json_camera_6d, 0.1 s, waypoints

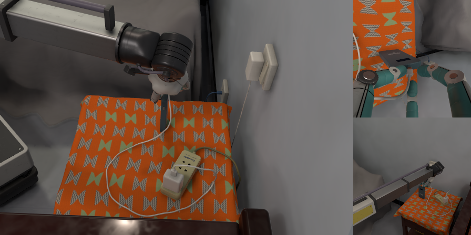R -29 -80 958, -9 17 98, 58 -79 19, 21, tips 0 -19 145, 16 9 145, -16 9 145. Camera 1382, 6 -67 -74
{"arm": {"position": [-0.029, -0.080, 0.958], "rotation": [-0.811, -0.584, 0.033, 0.579, -0.793, 0.191], "gripper": 0.021, "thumb": [0.000, -0.019, 0.145], "index": [0.016, 0.009, 0.145], "middle": [-0.016, 0.009, 0.145]}}

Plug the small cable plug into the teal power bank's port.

{"arm": {"position": [-0.029, -0.079, 0.959], "rotation": [-0.813, -0.581, 0.033, 0.577, -0.796, 0.184], "gripper": 0.027, "thumb": [0.000, -0.022, 0.146], "index": [0.019, 0.011, 0.147], "middle": [-0.019, 0.010, 0.147]}}
